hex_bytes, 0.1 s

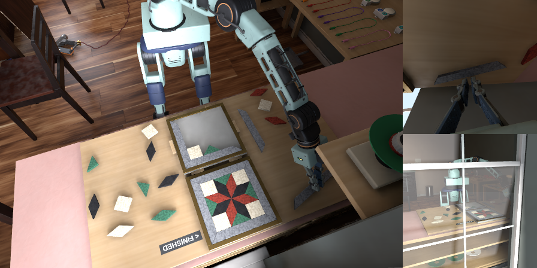R 358 812 278, 34 84 -42, 77 0 63, 10. Base. Camera 870, -4 86 51, 100 4 0

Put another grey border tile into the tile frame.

810813814800800800ED8800800800
